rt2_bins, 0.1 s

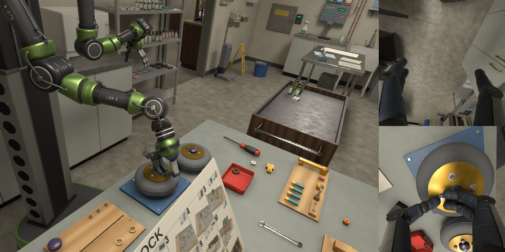R 617 -220 74, 0 0 -100, -83 55 0, 3, tips 0 -11 130, 12 10 131, -12 9 131. L 166 550 194, 4 13 -99, -98 17 -1, 126, tips 0 75 145, 12 -74 147, -12 -74 147. Base. Camera 781 -837 648, -14 85 -50, 97 23 12

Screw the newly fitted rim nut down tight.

0 128 128 128 128 128 128 255 128 130 127 128 128 127 128 128 127 128 128 128 128 128 128 0 128 128 128 128 128 128 128 128 128 128 128 128
